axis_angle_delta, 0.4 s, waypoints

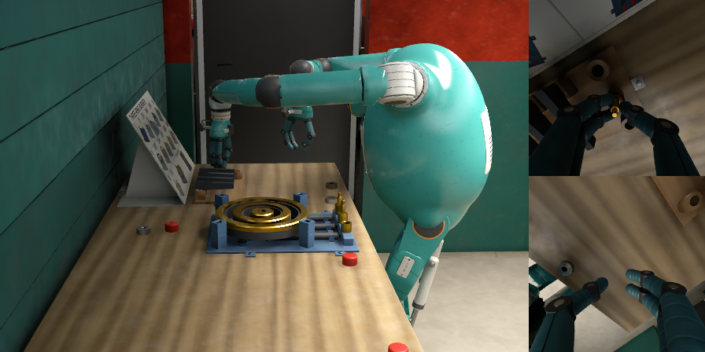R 344 58 115, 3 -2 -100, 94 -34 4, 24, tips 0 -21 146, 12 20 146, -12 19 147. L 575 131 54, 0 0 -100, -18 -98 0, 4, tips 0 12 146, 12 -11 147, -12 -7 147. Base. Camera -237 2076 628, 31 -91 -28, -95 -32 0

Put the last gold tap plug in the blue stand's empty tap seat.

right position: 0.0 0.0 0.0; gripper: 2.4; thumb: 0.0 0.0 0.0; index: 0.0 0.0 0.0; middle: 0.0 0.0 0.0
left position: 0.0 0.0 0.2; gripper: 0.0; thumb: 0.0 -0.5 -0.2; index: 0.0 0.4 -0.1; middle: 0.0 0.1 -0.1
base: 0.0 0.0 0.0
